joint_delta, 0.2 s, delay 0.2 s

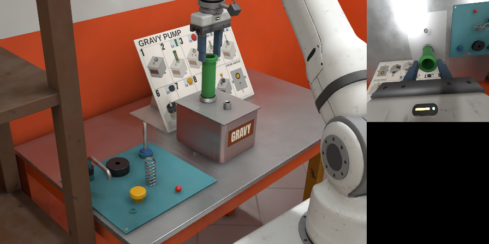R joints 21 47 65 0 67 -27, 691 -247 1029, 0 0 -100, -9 100 0, 48. Torso joints 548. Base. Camera -231 582 1480, 69 -55 -47, -62 -78 1

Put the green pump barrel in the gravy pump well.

R499528527500445501495 B500500500
